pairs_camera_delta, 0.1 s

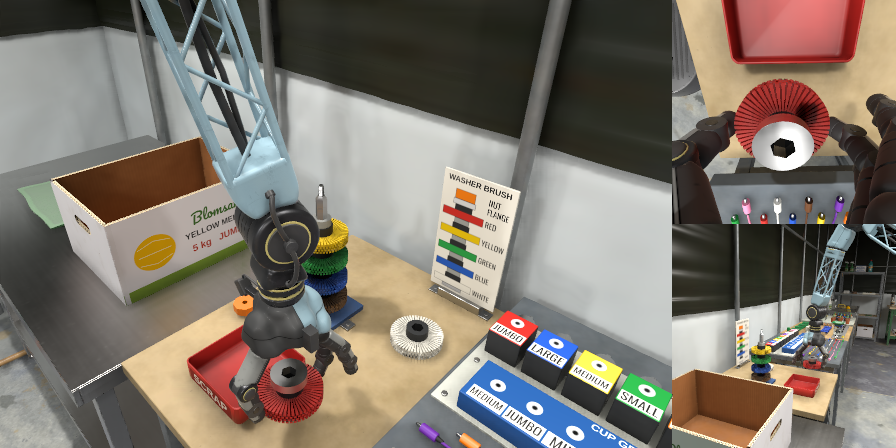R -68 238 707, 1 85 52, 75 -35 56, 90, tips 0 -60 176, 30 95 176, 0 54 178, -30 95 176. Camera 664, 0 -86 -51

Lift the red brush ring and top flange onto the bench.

position x=-5 y=+50 z=+4 rotation rx=+0.0 ry=+7.7 rz=+4.6 grip=-15 thumb thumb_x=+0 thumb_y=+23 thumb_z=-2 index index_x=+0 index_y=+0 index_z=+0 middle middle_x=+0 middle_y=-32 middle_z=-5 ring ring_x=+0 ring_y=+0 ring_z=+0
